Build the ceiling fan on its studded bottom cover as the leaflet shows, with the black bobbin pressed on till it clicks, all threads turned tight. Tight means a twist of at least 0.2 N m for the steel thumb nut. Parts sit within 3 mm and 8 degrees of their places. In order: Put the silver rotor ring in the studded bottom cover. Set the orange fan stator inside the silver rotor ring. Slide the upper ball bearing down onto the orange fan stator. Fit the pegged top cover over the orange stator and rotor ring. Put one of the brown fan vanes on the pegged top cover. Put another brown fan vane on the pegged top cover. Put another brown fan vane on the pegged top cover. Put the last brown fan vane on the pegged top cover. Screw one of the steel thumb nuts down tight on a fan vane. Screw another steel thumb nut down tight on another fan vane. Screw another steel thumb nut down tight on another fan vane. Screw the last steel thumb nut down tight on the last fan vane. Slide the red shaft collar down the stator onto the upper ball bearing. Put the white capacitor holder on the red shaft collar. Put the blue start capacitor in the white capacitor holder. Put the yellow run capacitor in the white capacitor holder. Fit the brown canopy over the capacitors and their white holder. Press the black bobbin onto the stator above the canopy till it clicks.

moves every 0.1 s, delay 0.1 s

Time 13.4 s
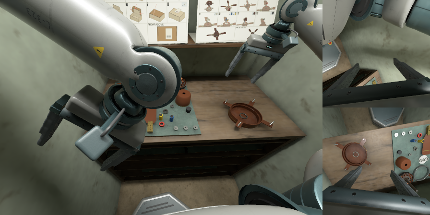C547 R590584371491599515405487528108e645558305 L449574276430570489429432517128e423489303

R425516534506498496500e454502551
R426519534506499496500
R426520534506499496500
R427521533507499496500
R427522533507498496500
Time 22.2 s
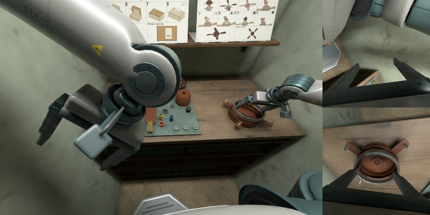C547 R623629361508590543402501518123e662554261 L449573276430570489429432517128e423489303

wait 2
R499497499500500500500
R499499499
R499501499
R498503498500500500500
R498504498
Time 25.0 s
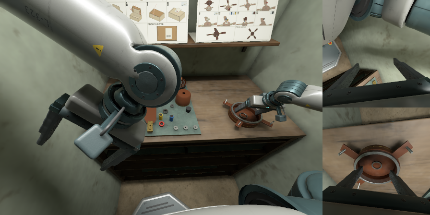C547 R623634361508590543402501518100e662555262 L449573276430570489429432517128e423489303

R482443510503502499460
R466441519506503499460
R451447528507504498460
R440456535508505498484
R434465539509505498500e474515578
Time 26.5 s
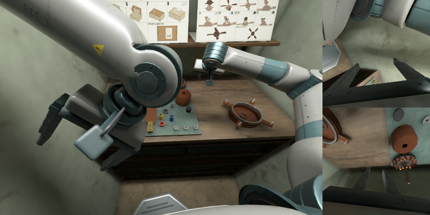C547 R560600399524574563406501535046e622565328 L450573276430570489429432517128e423489303

R426502541509505497500e423474542
R430507539509505497500e422476536
R437514535509504497500e427488528
R449520528507503497500e440493520
R466523518e456498513
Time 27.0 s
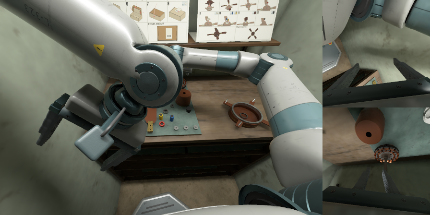C547 R533602416532565569409501542046e592558345 L450573276430570489429432517128e424489303

R481520510
R493513504501500500500
R498506500
hold
hold
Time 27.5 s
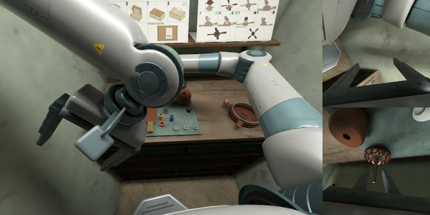C547 R524609421534562570410501543046e581558348 L450573276430570489429432517128e424489303

hold
R499499499
hold
R499499499
R498499499
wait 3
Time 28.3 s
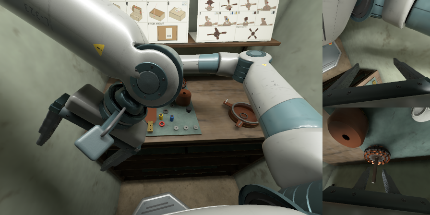C547 R524610421534562571410500543046e581558348 L450573276430570489429432517128e424489303

hold
R503502504
R506506510
R510510517
R512512520
R513513522
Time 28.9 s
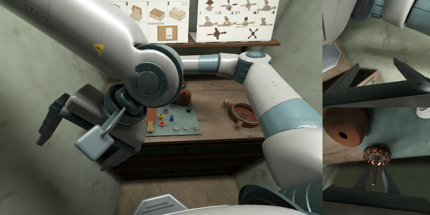C547 R525612425534562570410500543046e582559348 L450573276430570489429432517128e424489303

R512513522
R511511520
R509509517
R506506511
hold
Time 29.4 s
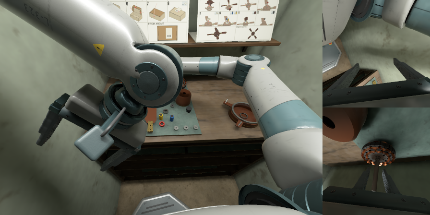C547 R530617433534562570410501543046e582561348 L450573276430570489429432517128e424489303

hold
hold
hold
R499498498501500500460
R499499498501500500460
R500499498500500500464
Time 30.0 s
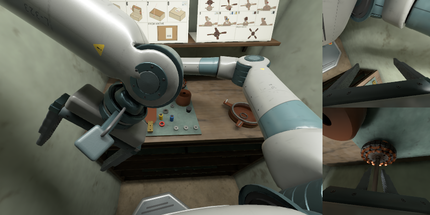C547 R531618434534562571410500543021e583562348 L450573276430570489429432517128e424489303

R500499499500500500500
R500494499
R500486499
R500479499
R500471499
R499468498
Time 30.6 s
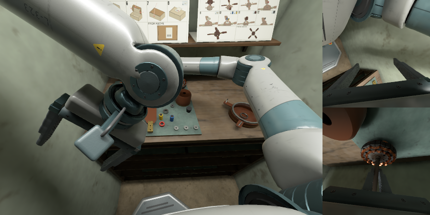C547 R531617433534563570410501543017e583561347 L450573276430570489429432517128e424488302

hold
R497480495
L499500498
hold
hold
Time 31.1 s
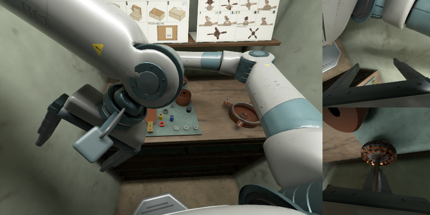C547 R531610433534563570410500543017e583557347 L450573276430570489429432517128e424488302

hold
hold
R498492496
R498491495502500499500
hold
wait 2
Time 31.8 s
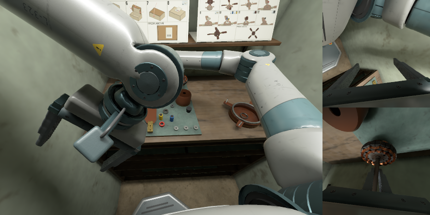C547 R531609433534562570410500543017e583557347 L450573276430570489429432517128e424488302

hold
R500487493
R501481488
R505473481
R509468475
R517467470
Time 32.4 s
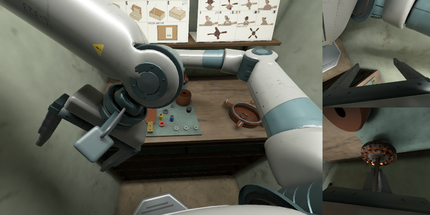C547 R531607431534562571410500543017e585555346 L450573275430570489429432517128e424488302

R524468467
R531473467
R536477468
R539482469
R541485470
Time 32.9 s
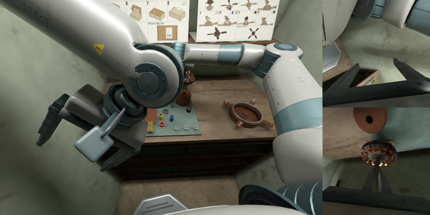C547 R540597420534562571410500543017e597550342 L450573276430570489429432517128e424488302

R542488471
R543490472
R544491473
R544493473
R544494473
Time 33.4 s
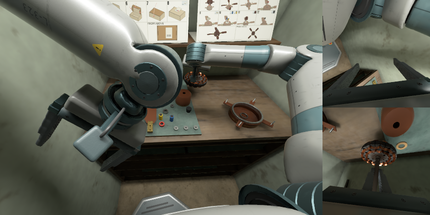C547 R557594409534562571410500543017e614549333 L450573276430570489429432517128e424488302

R544495474
R543495474
R543495474
R543496473
R543496473
